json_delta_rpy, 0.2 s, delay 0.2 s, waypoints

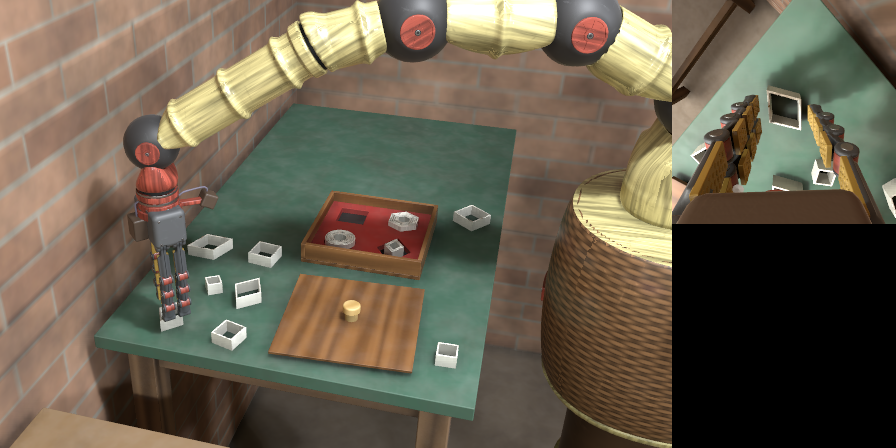R 775 307 851, 0 -1 -100, 79 -61 0, 50. Base. Camera 154 1202 1601, 30 -81 -50, -93 -36 2

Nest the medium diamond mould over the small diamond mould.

{"arm": {"position": {"x": 0.7, "y": -1.9, "z": -17.1}, "rotation": {"roll": 0.0, "pitch": -0.1, "yaw": 0.0}}, "base": {"forward": 0.5, "left": 0.1, "turn_left": 0.0}}
